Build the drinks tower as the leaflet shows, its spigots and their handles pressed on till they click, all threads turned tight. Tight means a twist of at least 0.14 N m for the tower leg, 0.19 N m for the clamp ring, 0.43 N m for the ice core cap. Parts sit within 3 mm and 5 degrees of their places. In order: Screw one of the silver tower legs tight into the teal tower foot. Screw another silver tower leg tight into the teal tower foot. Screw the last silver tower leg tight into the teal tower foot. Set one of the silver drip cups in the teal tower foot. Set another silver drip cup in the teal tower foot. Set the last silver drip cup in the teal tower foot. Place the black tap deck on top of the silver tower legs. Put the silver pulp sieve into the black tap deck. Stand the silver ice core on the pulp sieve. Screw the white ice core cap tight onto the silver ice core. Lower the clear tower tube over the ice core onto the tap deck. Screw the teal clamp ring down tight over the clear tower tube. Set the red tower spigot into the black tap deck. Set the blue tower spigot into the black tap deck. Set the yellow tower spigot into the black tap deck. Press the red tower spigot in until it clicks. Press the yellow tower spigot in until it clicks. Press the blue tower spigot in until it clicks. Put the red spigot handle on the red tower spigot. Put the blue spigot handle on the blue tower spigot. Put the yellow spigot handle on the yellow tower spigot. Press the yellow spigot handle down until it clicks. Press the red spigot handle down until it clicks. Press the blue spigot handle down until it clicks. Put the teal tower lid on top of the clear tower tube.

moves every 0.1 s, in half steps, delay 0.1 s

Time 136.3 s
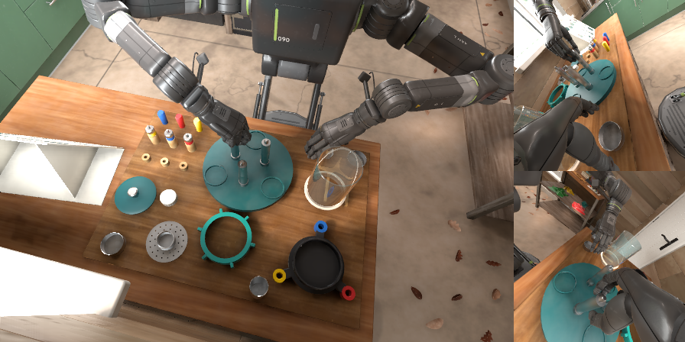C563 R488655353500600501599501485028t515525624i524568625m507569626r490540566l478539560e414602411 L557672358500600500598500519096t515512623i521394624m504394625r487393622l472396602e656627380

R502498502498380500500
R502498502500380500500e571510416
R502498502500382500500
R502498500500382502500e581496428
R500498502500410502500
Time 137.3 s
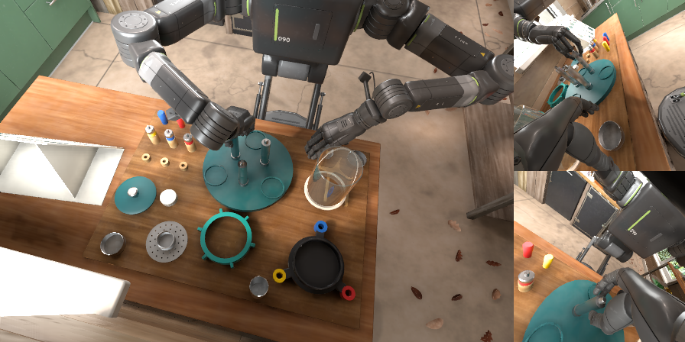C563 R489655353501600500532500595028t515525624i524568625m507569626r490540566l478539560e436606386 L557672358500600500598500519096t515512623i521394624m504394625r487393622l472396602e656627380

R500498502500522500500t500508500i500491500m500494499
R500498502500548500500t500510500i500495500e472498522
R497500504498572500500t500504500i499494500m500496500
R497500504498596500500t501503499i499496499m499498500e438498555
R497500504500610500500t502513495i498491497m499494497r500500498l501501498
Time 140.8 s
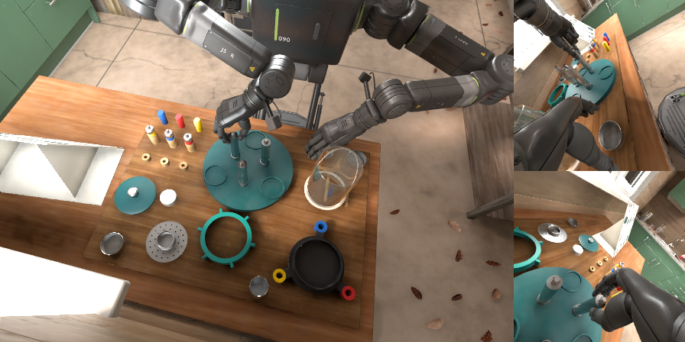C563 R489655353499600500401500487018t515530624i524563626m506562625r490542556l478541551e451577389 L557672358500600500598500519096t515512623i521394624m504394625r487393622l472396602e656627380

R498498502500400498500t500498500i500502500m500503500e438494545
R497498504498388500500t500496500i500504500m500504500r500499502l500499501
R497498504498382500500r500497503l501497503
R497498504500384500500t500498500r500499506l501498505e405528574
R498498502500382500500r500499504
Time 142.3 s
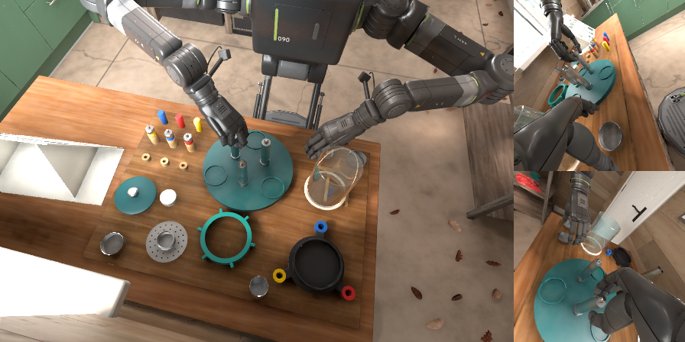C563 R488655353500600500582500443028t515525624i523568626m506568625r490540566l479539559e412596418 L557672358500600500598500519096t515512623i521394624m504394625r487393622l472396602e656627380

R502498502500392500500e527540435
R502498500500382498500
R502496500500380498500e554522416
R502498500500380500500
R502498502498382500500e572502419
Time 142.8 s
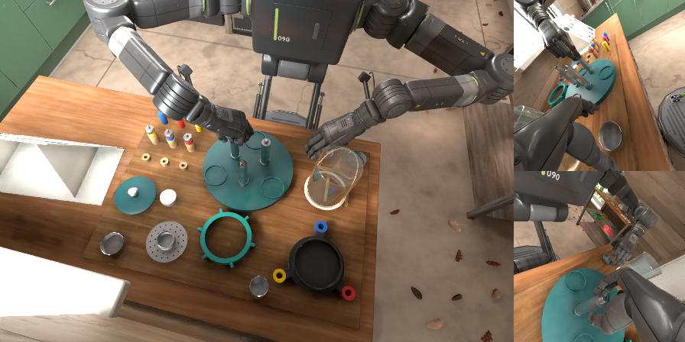C563 R489655353500600501596500528028t515525624i523568626m506568625r490540566l479539559e419605402 L557672358500600500598500519096t515512623i521394624m504394625r487393622l472396602e656627380

R502498502500382500500
R500498502500386500500e575496435
R500498502500418502500
R498498502500458502500
hold
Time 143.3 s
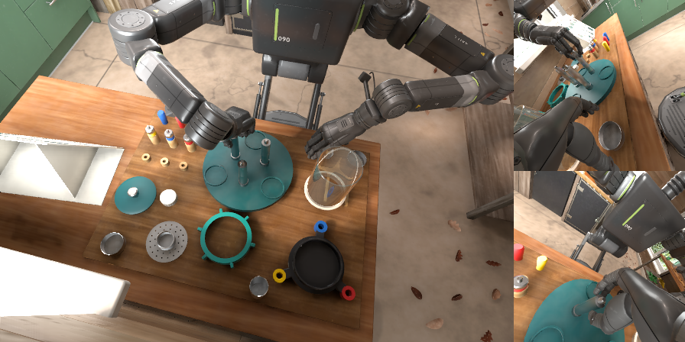C563 R489655352501600501541499591028t515525624i523568626m506568625r490540566l479539559e436606387 L557672358500600500598500519096t515512623i521394624m504394625r487393622l472396602e656627380

hold
hold
R500500502498510502500t500504500i500494499m500496500
R500500502498522500500t500510500m500491500
R498498502500548500500t500510500i500494500m500491500
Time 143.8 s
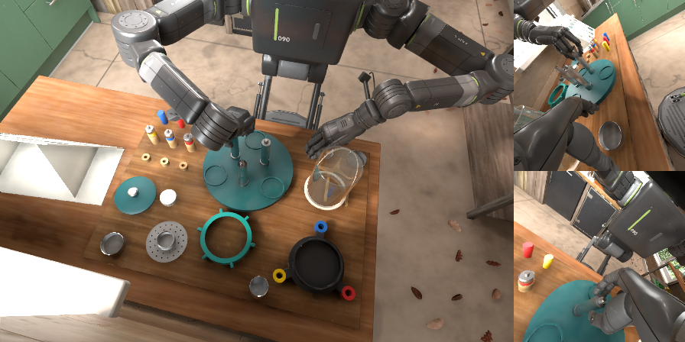C563 R489655352500600500533500594026t515526624i523567626m506567625r490540566l479539559e437606386 L557672358500600500598500519096t515512623i521394624m504394625r487393622l472396602e656627380

R497498504500574500500t500504500i500501500m500496500e453498539
R495498503500598500500t501508497i499496499m500497498r500500499l500500499
R495500503498610500500t503518493i499491497m500492495r500500497l500500497e430494570
R497498504500618500500t504526489i498487495m500488493
R497498504500618500500t505524490r500500497l501500497e435480587
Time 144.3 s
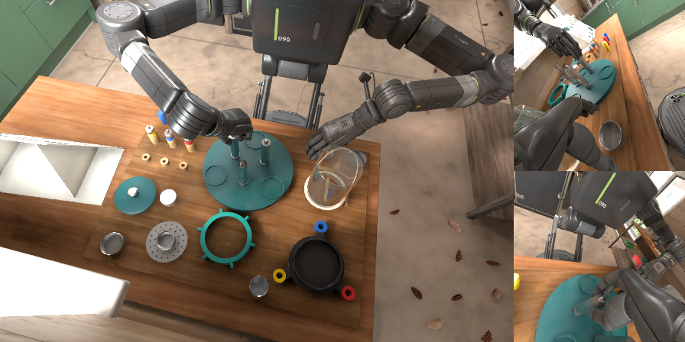C563 R489655352500600500582500557017t514532624i523564625m506562625r490540565l479540558e425606396 L557672358500600500598500519096t515512623i521394624m504394625r487393622l472396602e656627380

R497498506498620500500t505524491i498487496m499487495r500500497
R499496506498618500500l501501498
R499496504498606500500i498486496r500500497l500500498e473456568
R499498504498594500500e492442547
R499498504498586500500r500501497l500500498
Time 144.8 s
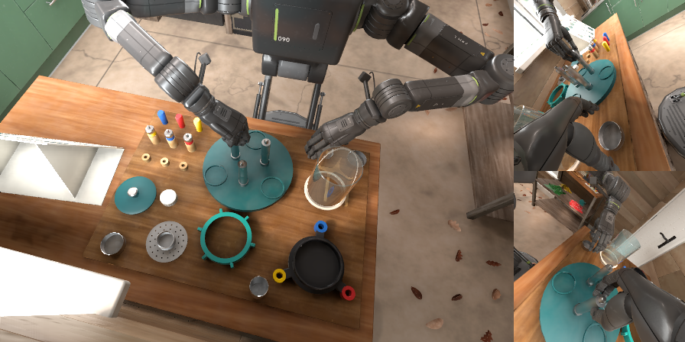C563 R488655353500600500594501465015t514532624i524563625m505561625r490540560l479540554e413599414 L557672358500600500598500519096t515512623i521394624m504394625r487393622l472396602e656627380

R499498504500582500500
R501498504500578500500e509464508
R501498504500578502500r499501499l500501499e508490491
R501498504500586502500e507518473
R500498502500594502500e516518454
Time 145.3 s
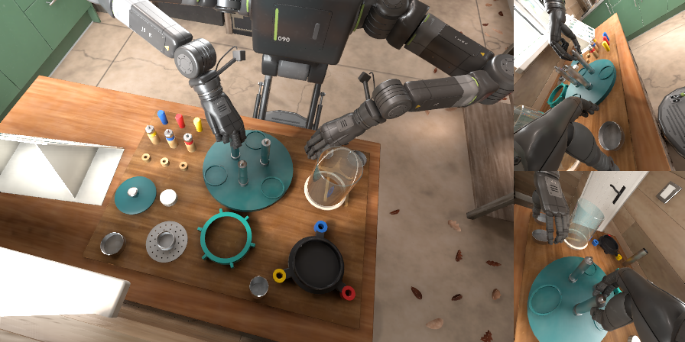C563 R489655353500600500551500414015t514532624i524563625m505561625r490541557l479540552e413590419 L557672358500600500598500519096t515512623i521394624m504394625r487393622l472396602e656627380

R500498502500604502500r500501499l500501499
R502498502500612502500
R502498502500618502500
R502498500500618502500e594460412
R500498500500620502500e600458421
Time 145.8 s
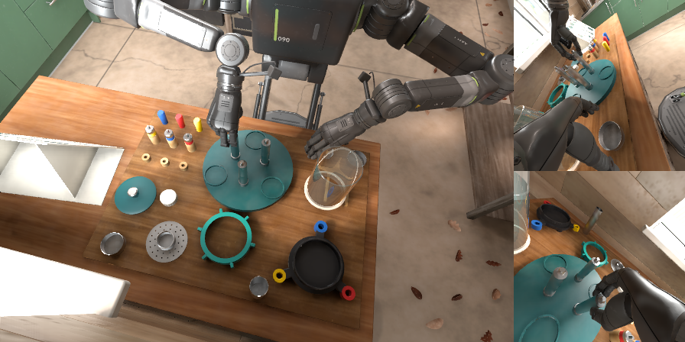C563 R489655353500600501478501403015t515532624i524563625m505560625r490542556l478542551e424589404 L557672358500600500598500519096t515512623i521394624m504394625r487393622l472396602e656627380

R500498500500620502500
R500498500500620502500e596470445
R500498500500618502500e597454463
R500496500500588500500e574460480
R498496500500546500500
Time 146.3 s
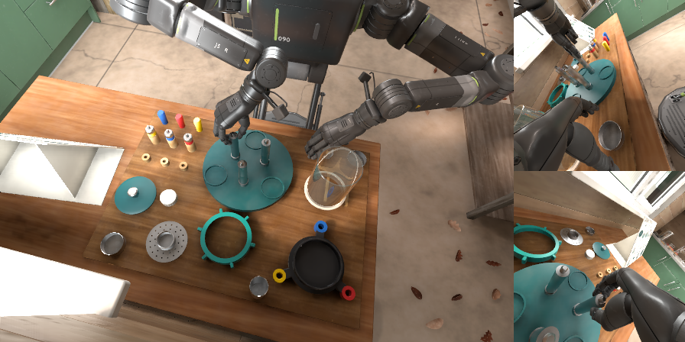C563 R489656353500600500407500464015t515532624i524563625m505560625r490542556l478542551e447580389 L557672358500600500598500519096t515512623i521394624m504394625r487393622l472396602e656627380

hold
hold
hold
R498496502500492500500t503517495i498491497m500493497r500501500
R498496502500478500500t501504499i500498499m500498499r500501500
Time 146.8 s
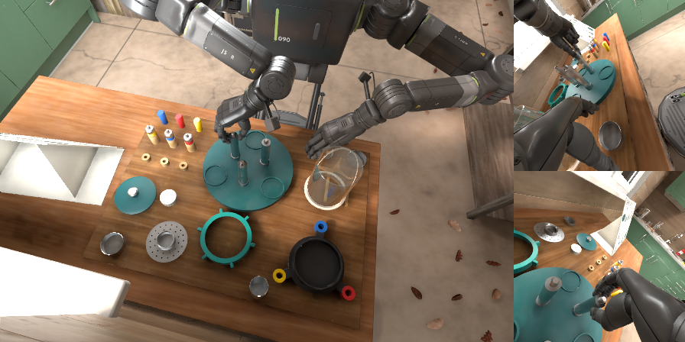C563 R489656353500600500400500494015t515532624i524563625m505560625r490542556l478542551e451578388 L557672358500600500598500519096t515512623i521394624m504394625r487393622l472396602e656627380

R498498502500452498500t500499500i500501500m500501500r500499500
R498498502500426498500t500499500i500501500m500502500r500499500e459490530
R498498502500404498500t500499500i500502500m500502500
R498498502500390500500t499498500i500502500m500502500e426500553
R497498504500384500500t499496499i500504500m500505500r500499502l500499501
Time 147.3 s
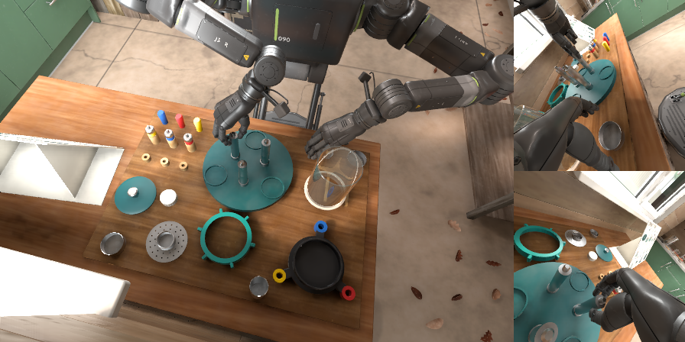C563 R489655353500600500413500451020t515529624i524565625m505563625r490542556l478542551e444576393 L557672358500600500598500519096t515512623i521394624m504394625r487393622l472396602e656627380

R497498504500384500500t500496500i500503500m501505500r500499506l501497503e405522574
R497500504500382498500t500498500l500499504
R497500504500384498500l500499503e411540585
R498500502500392498500r500500502l500500502
R498498502498404498500r500500502l500500503e453522561
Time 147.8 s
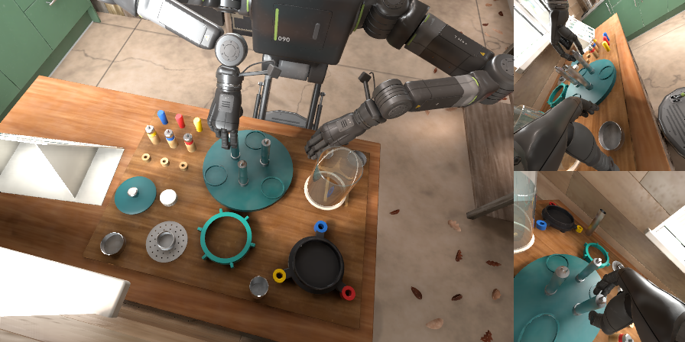C563 R489656353500600501492501400028t515525624i524568625m506568625r490540562l478540555e422583410 L557672358500600500598500519096t515512623i521394624m504394625r487393622l472396602e656627380

R498498500500412498500r500500502
R500496500500416498500r500500502
R500498500500420498500r500500502l501500502e474550512
R498498500498420498500
R498500502498418500500r500500501
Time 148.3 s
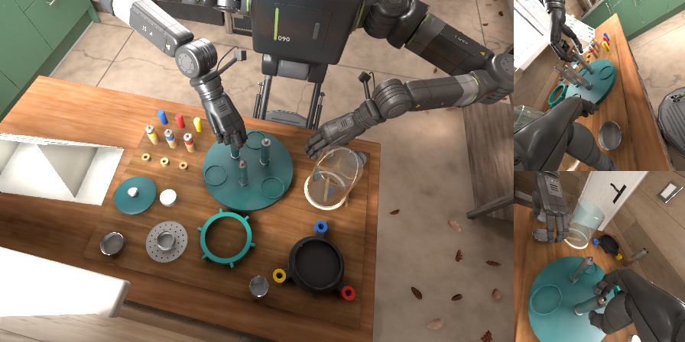C563 R489655353500600501556501417028t515525624i524568625m506568625r490540565l478540558e413589419 L557672358500600500598500519096t515512623i521394624m504394625r487393622l472396602e656627380

R500498500498416500500l500499501
R502498502500408500500
R502498500500396500500
R502498500500384500500e536532427
R502498500500380500500
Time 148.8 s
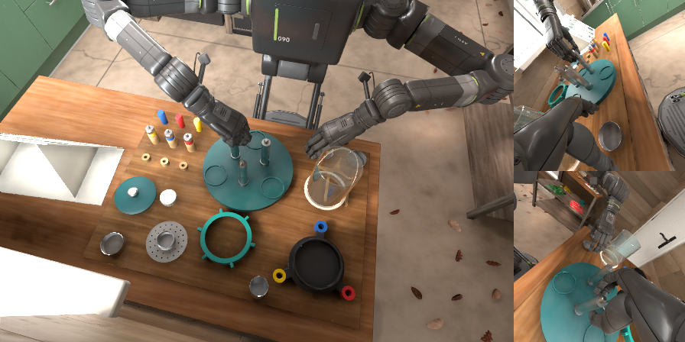C563 R488655353499600500598501482028t515525624i524568625m506568625r490540566l478539560e414602412 L557672358500600500598500519096t515512623i521394624m504394625r487393622l472396602e656627380

R502496500500380498500e563512415
R502498502500382500500
R500498502498382500500e576502421
R500500502500382502500
R500498502500406502500
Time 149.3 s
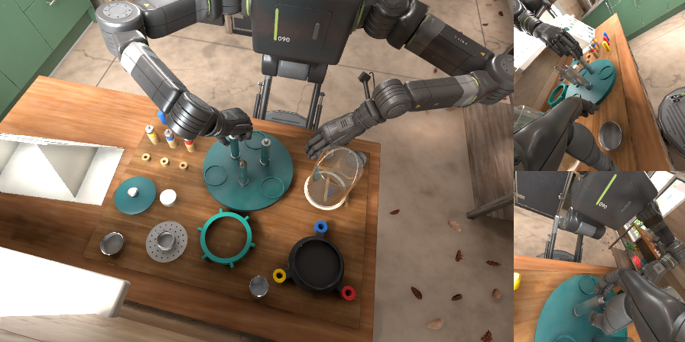C563 R489655353501600500569500573028t515525624i524568625m506568625r490540566l478539560e428606393 L557672358500600500598500519096t515512623i521394624m504394625r487393622l472396602e656627380

R500498502500446502500
R498498502
hold
hold
R498498502500504500500t500503500i500497500m500498500
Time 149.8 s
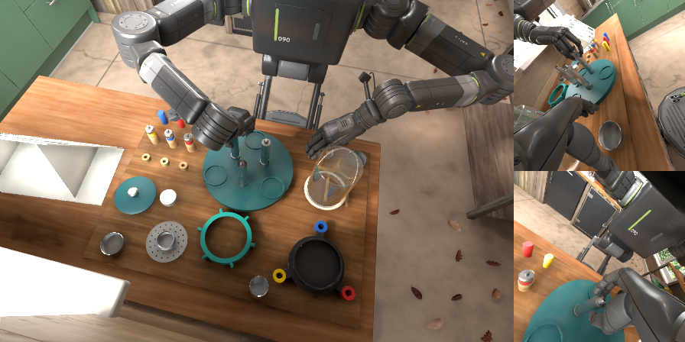C563 R489655352500600500532500595028t515525624i524568625m506568625r490540566l478539560e437606386 L557672358500600500598500519096t515512623i521394624m504394625r487393622l472396602e656627380

R500498502500508500500t500505500i500495500m500495500
R500498502500510500500i500495500e495492505
R500498502500512500500t500504500i500495500m500495500
R498498502500528500500t500501500i499500500m500495500
R498498502498550500500t501505499i499497499m500498499
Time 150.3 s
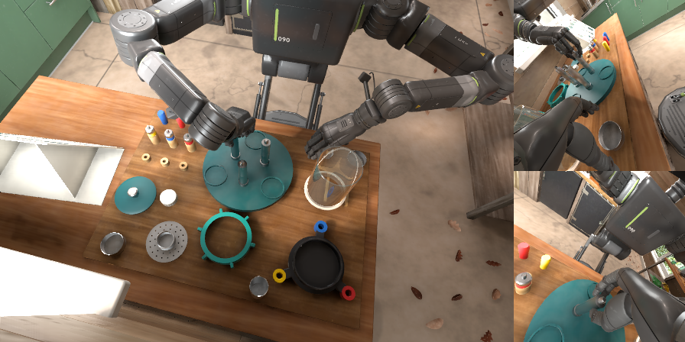C563 R489655352500600500537500593020t515529624i524564626m506564625r490540566l478539560e436605387 L557672358500600500598500519096t515512623i521394624m504394625r487393622l472396602e656627380

R498500502498580500500t502517495i498491497m500493496r500500498l501501498e446498548
R495500503500606500500t503527490i498486495m500488494r500500497
R497498504500620500500t504528488i498484495m500487494l501500497
R497498504500624500500t504528488i498484494m499486494r500500497l501500497e429488588
R497498504500626500500t505528488r500500497
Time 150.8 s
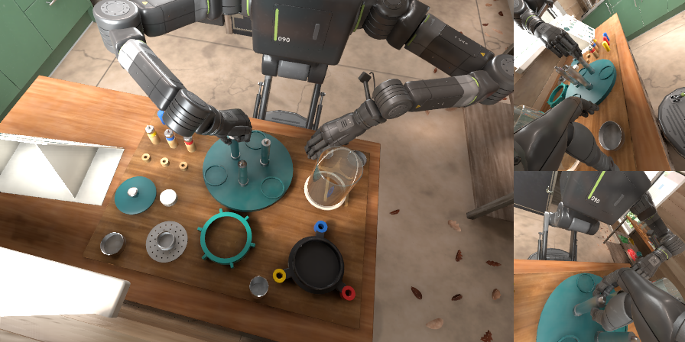C563 R489656352500600500588500548015t513532624i524563625m506562625r490540563l479540558e423606398 L557672358500600500598500519096t515512623i521394624m504394625r487393622l472396602e656627380

R497498504498624500500r500500497l500500498e449464589
R499498504498610500500t506527489r500500497l500500498e468456574
R499498504498596500500e485444556
R500498502500588500500r500501497l500501498
R499498504500582500500
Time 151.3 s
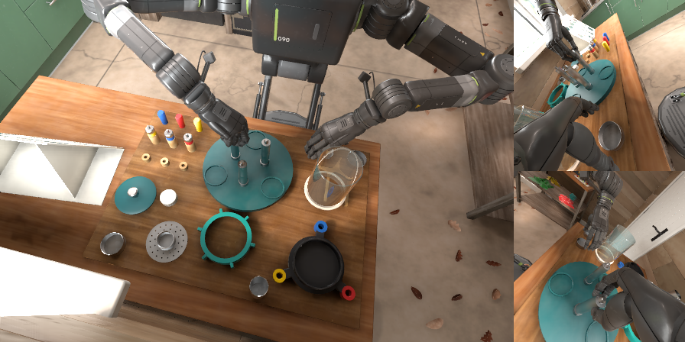C563 R489656353500600500590500457014t513533624i525562625m505561625r490540559l479540554e412597416 L557672358500600500598500519096t515512623i521394624m504394625r487393622l472396602e656627380

R501498504500578502500
R501500504500578502500t505525490i497485495m500488495r499501499l500501498e511480496
R501500504500580500500t506528488i496484494m500487494
R500498502500584500500
R500498502500584500500r500501499
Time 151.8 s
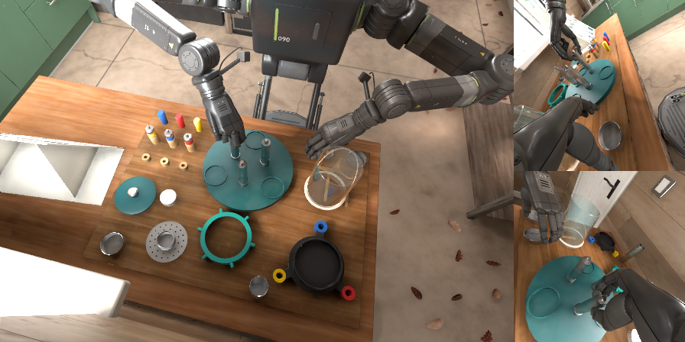C563 R489656353500600500544500410014t514533624i524563625m505561625r490542557l478541551e414589418 L557672358500600500598500519096t515512623i521394624m504394625r487393622l472396602e656627380

R500498502500586502500
R500498502500584502500
R498498502500586502500e565464438
R498498502500478500500
Rt512528488m500485493r500501500
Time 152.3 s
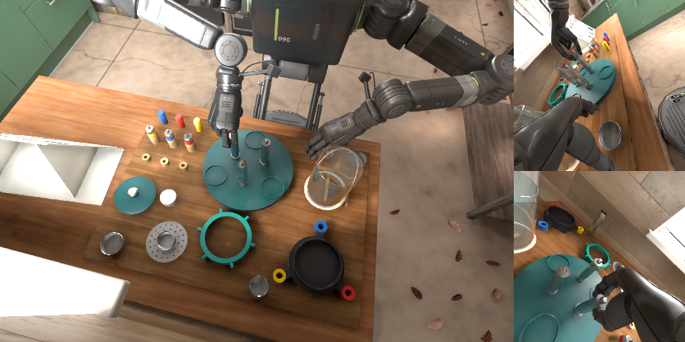C563 R489656353500600500477500403014t510533623i524562625m505562625r490542556l478541551e425582407 L557672358500600500598500519096t515512623i521394624m504394625r487393622l472396602e656627380

hold
Rt508528488i498483494m501488494
hold
R502498502500508500500
R502498502500528498500
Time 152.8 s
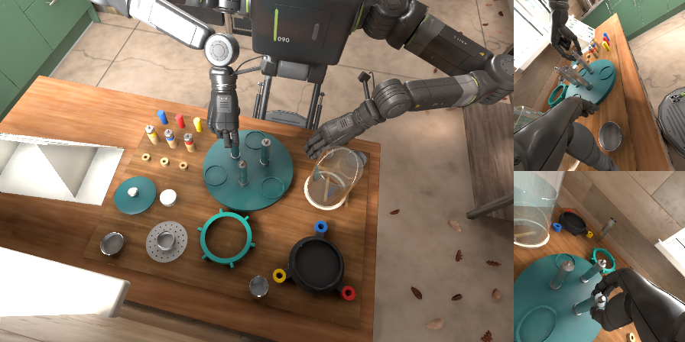C563 R488656353500600500500500400014t515532624i525563625m506560624r490543556l478541551e420585412 L557672358500600500598500519096t515512623i521394624m504394625r487393622l472396602e656627380

R502498500500544500500e534478467
R502498500500548500500
R502498502500538502500
R500498502500522500500
hold
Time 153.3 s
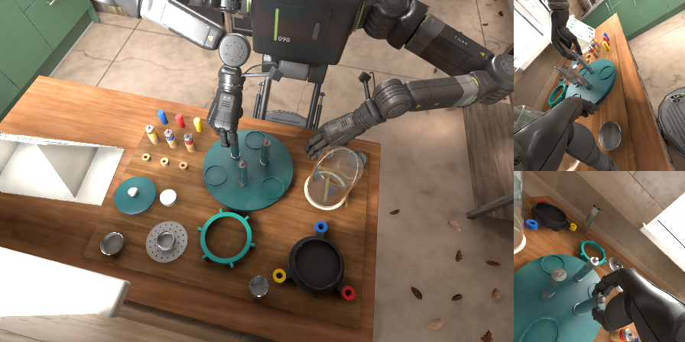C563 R489656353500600500471500404014t511533623i525562625m507562625r490543556l478541551e426582406 L557672358500600500598500519096t515512623i521394624m504394625r487393622l472396602e656627380

Rt512528488m498486493
hold
R500496502500502500500t513528489
R500496502500522500500
R500498500500544500500t514528488i495483493m500488495
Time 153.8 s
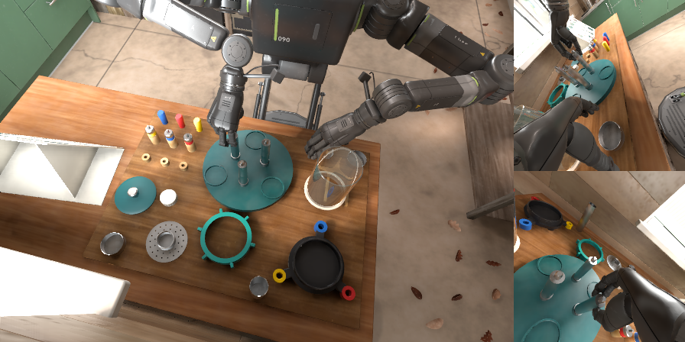C563 R489656353500600500468500405013t511533623i525562625m505560624r490543556l478541551e427582405 L557672358500600500598500519096t515512623i521394624m504394625r487393622l472396602e656627380

R502498500500544500500
hold
hold
Rt516528488i497481493m501492496
hold
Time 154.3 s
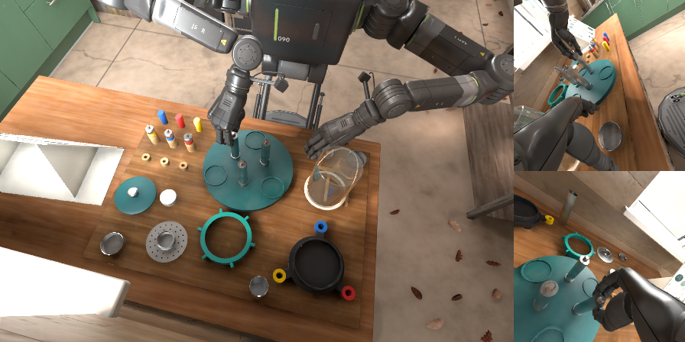C563 R488656353500600500448500415012t510533623i523563625m505558624r490543556l478541551e432580401 L557672358500600500598500519096t515512623i521394624m504394625r487393622l472396602e656627380

R502498500500510500500
R504498499500530500500e530486481
R504498499500540500500
R504496499500530500500t516529487
hold
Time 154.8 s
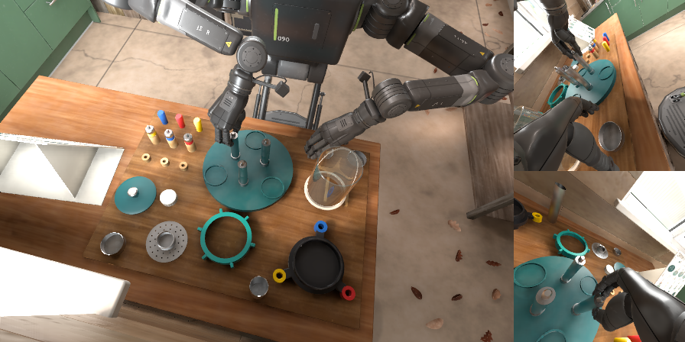C563 R488656353500600500436500424012t511533623i524562625m506558624r490543556l478541551e436579398 L557672358500600500598500519096t515512623i521394624m504394625r487393622l472396602e656627380

hold
Rt519529487i496481492m499491496
hold
Li501500500m501500500r500516501l500505502
Li502500500r500544493l502529507
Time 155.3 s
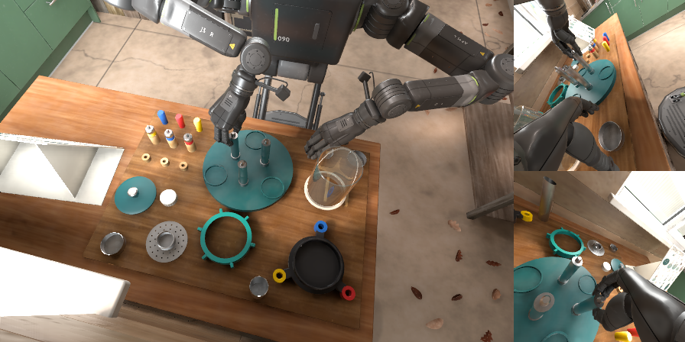C563 R488656353500600500432500427012t510533623i524562625m506558624r490543556l478541551e437578397 L557672358500600500598500519096t515512623i521394624m504394625r487393622l472396602e656627380

Rt519529486m500494497 Li502500500m502500500r502562465l506558491
Ri497480492m500498499 Lr503547448l507558463
Lr502518458l505531455
Lr501503482l501506468
Ll500500490
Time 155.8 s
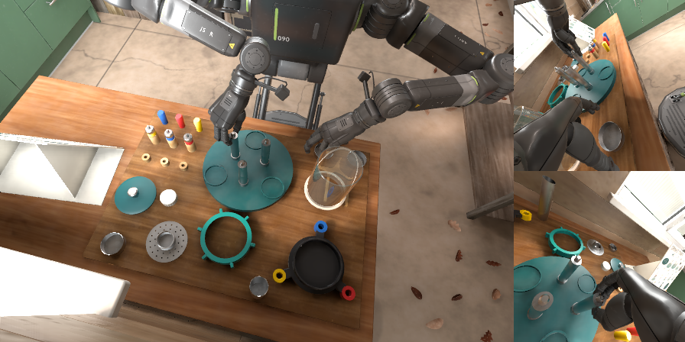C563 R488656354500600501431500427010t513534623i523563625m506554622r490543556l478541551e437578397 L557672358500600500598500519096t515512623i523394624m506394625r490460574l479462573e656627380

R502498500500500500500 Lr500500498l500500498
Rt517528487i498479491m500499500 Lr500500495l500500497
Lr500500498l501500498
Lr500500498l500500498
R503498496t514525489i496480492m500496497 Li501502501
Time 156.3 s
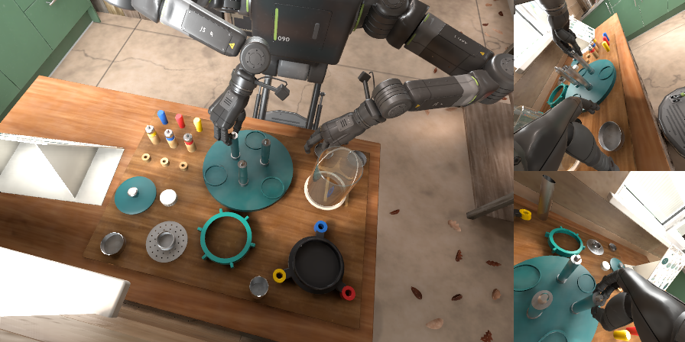C563 R488656354499600501431500427009t515534623i524564625m506553622r490543556l478541551e437578397 L557672358500600500598500519096t515512623i523394624m506394625r490460567l479461560e656627380

R505498495t507512496i498490497m500498499 L500510500t500494501i501509501m500506500
R507496493t499500500i501500500m500501501 L500528500t500489501i500514501m500512500
R508496491498500500500t500499500i501501500m500503502 L500540500t500488501i500512500m500512500
R507496493t501499500i500502500m500504501 L500538500t500487500i500509500m500512500
Rt502499500i500502500m500505501 L502526500t500495500i500504500m500505500
R507494495t502498500i500503500m500506501 Lt500494500i500503500m500505500
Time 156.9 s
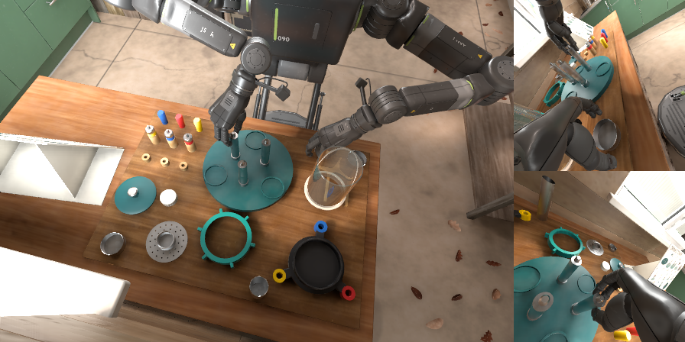C563 R488656354499600501431500428012t512532624i524565626m505552621r490543556l478541551e437578397 L557677358500600500598500519077t515500624i524409625m506406625r490460567l478461560e656629380

R505472495t503491500i500508500m501516503r500500503l501498502 Lt500493500i500502500r500500499
R505440495t503483500i500513500m501526503r500500504l500498505 Lt501478499i499510500m500510499r500500497l501499498
R493418493498500498500t501481501i500516500m501532501r500499504l500499504 Lt500494500i500503500m500503500r500500499l501500500
R476418486497502495500t500482501i500517500m500521501r500496505l500499503 L500498502t500506500i500498500m500499500r500500501
R447444467495506493500t499486500i499514499m500512500r500497504l500500502e465494541 Lt499510500i500497500l500500501
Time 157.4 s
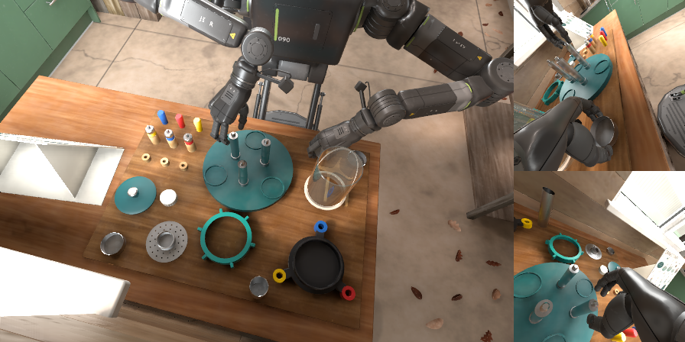C563 R489647352500600500431500427049t516516624i524580626m506580625r490543560l478539555e436575400 L557680358500600500598500519053t515485624i523416626m506416625r490460565l479461559e656630380

R422480447495506493500i499507500r500498503
R405514434493506493500i500502500r500500502l501500502 Lt500502500
R402534429493506495500l501500502
R404542431491508494500r500501502e464546510
R404544430491508494500l500500502e468546507
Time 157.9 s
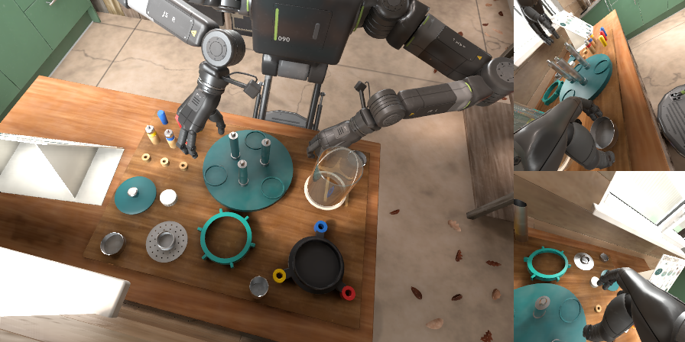C563 R472643339505600495428501431075t515502624i524592626m506592625r490540565l479539558e426580407 L557680358500600500598500519065t515493624i523414626m506413625r490460566l479461560e656630380

R406544432491508494500e475544502
R402544431491508494500e480542499
R404544430491508494500e484538497
R404544430491508494500
R404544430491508494500
